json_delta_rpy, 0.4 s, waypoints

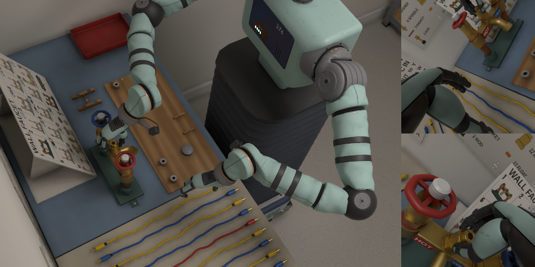R 563 10 164, 0 1 -100, 99 -13 0, 21, tips 14 22 104, 21 55 105, 4 57 105. L 412 239 153, 0 0 -100, -94 33 0, 71, tips 13 2 105, 20 -81 105, 5 -81 105. Base. Camera 813 694 1458, -32 -40 -86, -86 50 9

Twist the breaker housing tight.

{"right": {"position": {"x": 0.3, "y": -0.3, "z": -0.1}, "rotation": {"roll": -0.3, "pitch": -0.3, "yaw": -39.5}, "grip": 0.28, "thumb": {"thumb_x": -0.3, "thumb_y": -1.4, "thumb_z": -0.6}, "index": {"index_x": 0.7, "index_y": 0.8, "index_z": 0.2}, "middle": {"middle_x": 0.5, "middle_y": 1.7, "middle_z": 0.3}}, "left": {"position": {"x": 0.0, "y": -0.2, "z": 0.0}, "grip": 0.88, "index": {"index_x": 0.0, "index_y": -0.2, "index_z": 0.0}, "middle": {"middle_x": -0.1, "middle_y": 0.5, "middle_z": -0.1}}, "base": {"forward": -0.1, "left": -0.1, "turn_left": 0.0}}
